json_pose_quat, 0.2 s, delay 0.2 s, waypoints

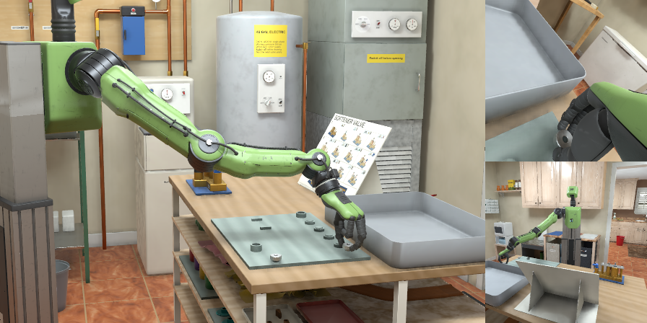R 509 -643 859, -1 0 -100, 12 -99 0, 23, tips 15 27 124, 24 64 125, 7 65 125, -10 41 61. Base. Camera -805 -1851 1401, 61 77 -18, 78 -62 0
{"arm": {"position": [0.509, -0.643, 0.859], "rotation": [0.001, -0.998, -0.060, 0.005], "gripper": 0.023, "thumb": [0.015, 0.027, 0.124], "index": [0.024, 0.064, 0.125], "middle": [0.007, 0.065, 0.125], "ring": [-0.010, 0.041, 0.061]}, "base": [0.000, 0.000, 0.000]}

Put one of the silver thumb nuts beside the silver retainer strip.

{"arm": {"position": [0.552, -0.595, 0.903], "rotation": [0.011, -0.990, -0.139, 0.017], "gripper": 0.008, "thumb": [0.015, 0.033, 0.123], "index": [0.023, 0.062, 0.125], "middle": [0.007, 0.063, 0.124], "ring": [-0.010, 0.041, 0.060]}, "base": [0.000, 0.000, -0.001]}
